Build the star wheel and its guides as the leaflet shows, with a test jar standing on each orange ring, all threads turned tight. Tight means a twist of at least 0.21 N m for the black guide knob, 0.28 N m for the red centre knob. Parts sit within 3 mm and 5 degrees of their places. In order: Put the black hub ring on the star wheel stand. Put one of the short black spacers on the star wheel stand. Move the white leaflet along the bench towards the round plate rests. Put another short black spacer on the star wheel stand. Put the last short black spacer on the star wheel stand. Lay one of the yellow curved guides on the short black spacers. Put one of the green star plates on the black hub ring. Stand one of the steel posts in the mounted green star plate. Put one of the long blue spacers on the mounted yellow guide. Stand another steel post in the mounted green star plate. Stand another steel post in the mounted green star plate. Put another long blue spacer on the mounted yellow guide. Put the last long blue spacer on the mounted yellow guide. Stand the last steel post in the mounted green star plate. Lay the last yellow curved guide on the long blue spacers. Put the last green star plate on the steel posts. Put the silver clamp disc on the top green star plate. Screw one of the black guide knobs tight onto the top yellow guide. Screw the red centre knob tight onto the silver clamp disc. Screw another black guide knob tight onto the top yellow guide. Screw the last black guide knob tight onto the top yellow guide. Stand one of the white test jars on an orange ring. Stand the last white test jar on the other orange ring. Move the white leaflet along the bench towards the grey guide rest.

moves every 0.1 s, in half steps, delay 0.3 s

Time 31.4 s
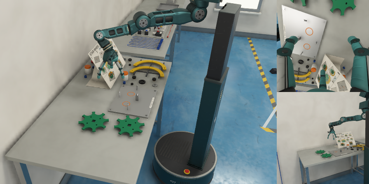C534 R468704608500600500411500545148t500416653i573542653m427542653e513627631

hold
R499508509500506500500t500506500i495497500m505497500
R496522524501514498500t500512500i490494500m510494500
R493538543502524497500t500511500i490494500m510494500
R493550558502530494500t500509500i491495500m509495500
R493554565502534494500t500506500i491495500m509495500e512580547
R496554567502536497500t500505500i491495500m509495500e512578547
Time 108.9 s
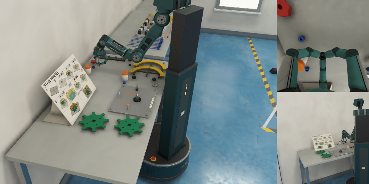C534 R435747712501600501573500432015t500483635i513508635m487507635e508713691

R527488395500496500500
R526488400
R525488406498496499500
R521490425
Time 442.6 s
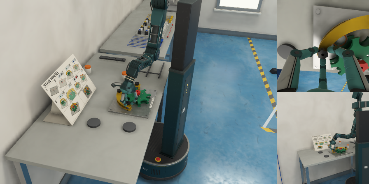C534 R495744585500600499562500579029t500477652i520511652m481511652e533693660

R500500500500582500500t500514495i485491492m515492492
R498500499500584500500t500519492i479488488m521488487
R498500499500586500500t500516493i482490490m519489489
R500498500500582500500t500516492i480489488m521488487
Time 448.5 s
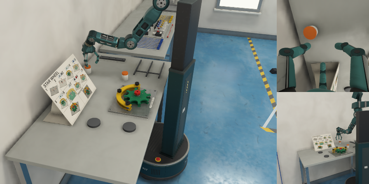C534 R417731696501600500569500427077t500453653i541523652m459523652e494681682

hold
R500502500
hold
hold
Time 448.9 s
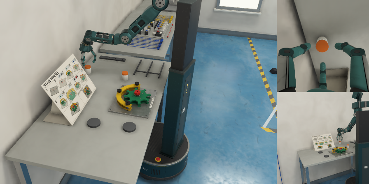C534 R411737708501600499564499423077t500453653i541523652m459523652e487675687

hold
R498500499
R498500499
R498500499
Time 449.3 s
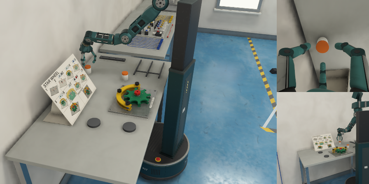C534 R411737708500600500563500423077t500453653i541523652m459523652e487675687

hold
hold
R501518503t500505500i496498500m504498500
R501534503
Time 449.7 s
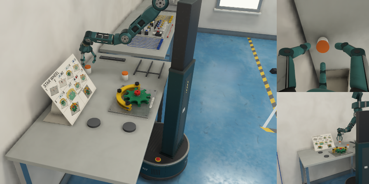C534 R410737707500600500563500423077t500453653i541523652m459523652e487675687

R502538501t500505500i496498500m504498500
R500532500t500505500i496497500m504498500
R500530500t500505500i496497500m504498500
R500526500t500505500i496497500m504497500
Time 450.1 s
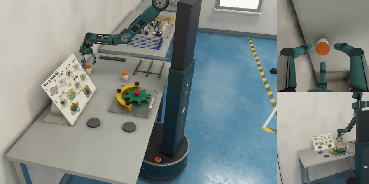C534 R410742708500600500563500423070t500457653i538522652m462522652e487675687

R500514500t500505500i496497500m504497500
Rt500505500i496497500m504497500
R500500500t500505500i496497500m504497500
Rt500505500i496497500m504497500
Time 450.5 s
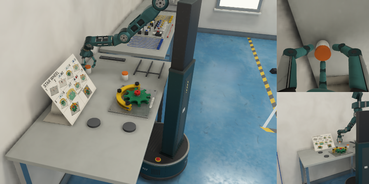C534 R410748708500600500563500423060t500463653i533519653m466519653e485674688

Rt500505500i496497500m504497500
Rt500505500i496497500m504497500
Rt500501500i499499500m504497500
Rt500503499i496498499m504498499
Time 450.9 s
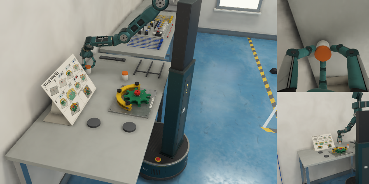C534 R410748708500600500563500423048t500469653i528516653m472516652e485673688

Rt500508497i490494496m510494496
Rt500514495i483490493m515491493
Rt500514495i483490493m516491493
hold
R500496500
R501480498
R506464494500498500500
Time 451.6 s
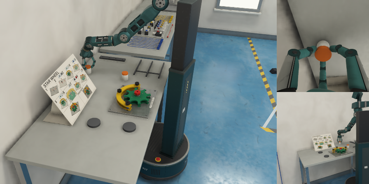C534 R410748708500600500563500423042t500472652i526515652m474515652e485673688

R519460479500492500500
R536464464501484498500
R552468448501478498500
R562472436501472498500
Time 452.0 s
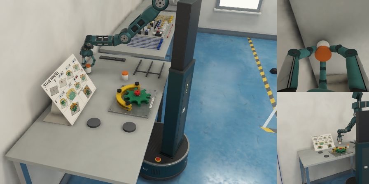C534 R411744707500600500564500423042t500472652i526515652m474515652e487675687

R572478428500470500500
R576482426500468500500
R577484429501468498500
R577484429501468498500
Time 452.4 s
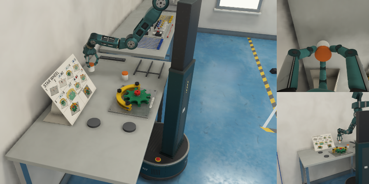C534 R420737697500600501574500433042t500472652i526515652m474515652e499684683

R578486427498468499500
R578486427498466499500
R578486430498466499500
R578484430498468499500
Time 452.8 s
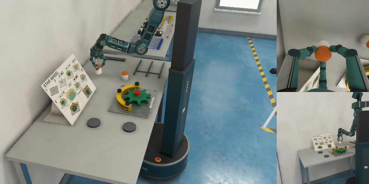C534 R437734682500600502588501452042t500472652i526515652m474515652e516692679

R580484431499468497500
R580484431499466497500
R580486431498466499500
R582486432498466499500
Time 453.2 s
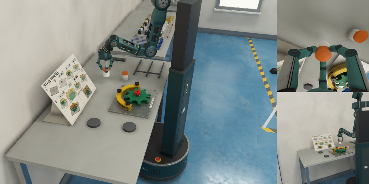C534 R453730667500600502597501475042t500472652i526515652m474515652e530695678

R582486432498466499500
R583488433498466499500
R583490433497464498500
R582494435497464498500
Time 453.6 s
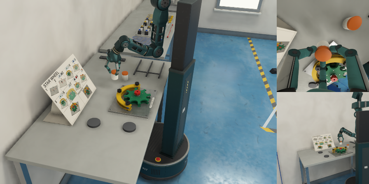C534 R470727652499600502600501499042t500472652i526515652m474515652e541696680

R578506437497466498500
R571520444497470498500
R543536464498482499500
R516542487498492499500
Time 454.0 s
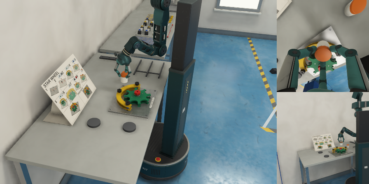C534 R488725639499600501597500525042t500472652i526515652m474515652e547696685

R502530497i484489493
R498512499i484489493
Ri484489493
Ri484489493
